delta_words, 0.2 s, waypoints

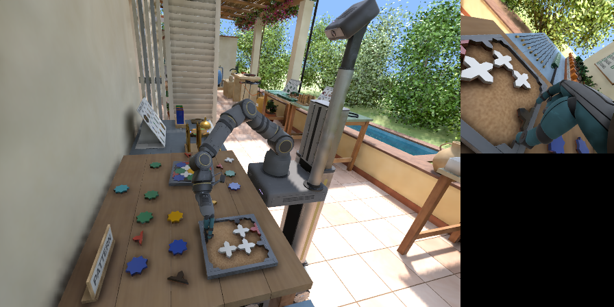R -38 515 507, 1 100 -7, 23 -7 -97, 39, tips 13 4 105, 12 75 105, 5 36 62. Base. Camera 561, 3 43 90, 100 -7 0

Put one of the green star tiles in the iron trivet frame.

R left 28 up 8 away 40 tipaway 1 cw 7 open 1t500500500i500500500m500500500 B500500500
